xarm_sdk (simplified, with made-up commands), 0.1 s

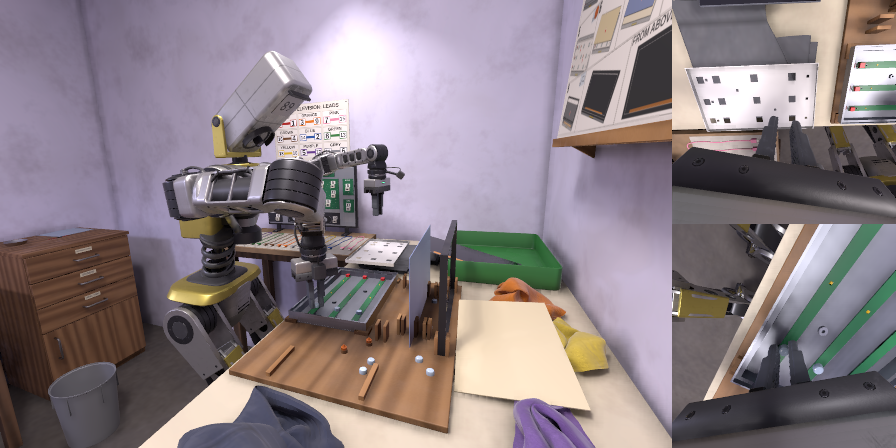R 263 -58 34, 0 0 -100, 78 63 0, 14. L 358 360 203, 0 0 -100, -36 -93 0, 18. Base. Camera 550 -805 401, -28 94 -20, 96 28 -4
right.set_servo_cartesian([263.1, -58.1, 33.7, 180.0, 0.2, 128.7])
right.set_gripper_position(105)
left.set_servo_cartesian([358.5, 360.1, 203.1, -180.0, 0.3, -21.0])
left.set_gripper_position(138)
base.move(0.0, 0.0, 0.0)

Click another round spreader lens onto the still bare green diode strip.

right.set_servo_cartesian([263.2, -57.5, 32.0, 180.0, 0.1, 128.7])
right.set_gripper_position(221)
left.set_servo_cartesian([358.6, 360.1, 203.0, -180.0, 0.3, -21.0])
